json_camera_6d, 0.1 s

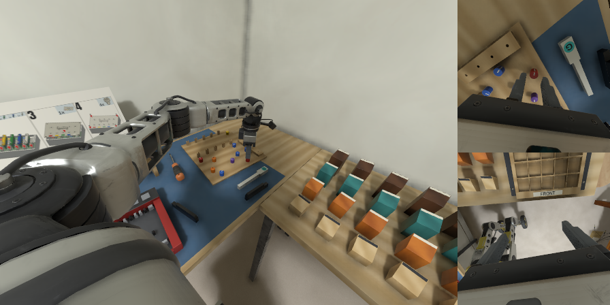R 475 263 6, 0 80 60, 77 39 -51, 110. L 86 3 671, 0 80 60, -15 60 -79, 31. Base. Head 40 37. Camera 461, 0 -80 -60
{"right": {"position": [0.475, 0.263, 0.006], "rotation": [0.643, -0.463, 0.610, 0.765, 0.389, -0.512], "gripper": 0.110}, "left": {"position": [0.086, 0.003, 0.671], "rotation": [0.988, 0.091, -0.121, -0.151, 0.598, -0.787], "gripper": 0.031}, "base": [0.000, 0.000, 0.000], "head": [0.699, 0.650]}

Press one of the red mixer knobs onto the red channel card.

{"right": {"position": [0.475, 0.263, 0.006], "rotation": [0.643, -0.463, 0.610, 0.765, 0.389, -0.513], "gripper": 0.110}, "left": {"position": [0.087, 0.020, 0.682], "rotation": [0.993, 0.070, -0.093, -0.117, 0.601, -0.791], "gripper": 0.031}, "base": [0.000, 0.000, 0.000], "head": [0.699, 0.650]}
